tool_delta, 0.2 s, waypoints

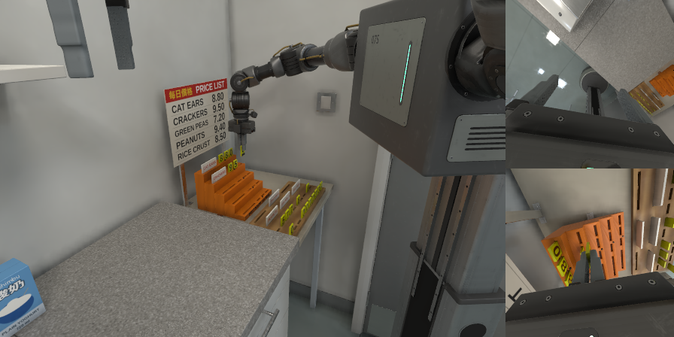R -55 415 1246, 0 100 -1, 89 0 -46, 5. L -169 13 360, 0 100 0, -3 0 100, 110. Base. Camera 1435, -1 38 92, 100 2 0

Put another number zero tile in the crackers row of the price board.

R511479507501501500495 L500500500 B500500500
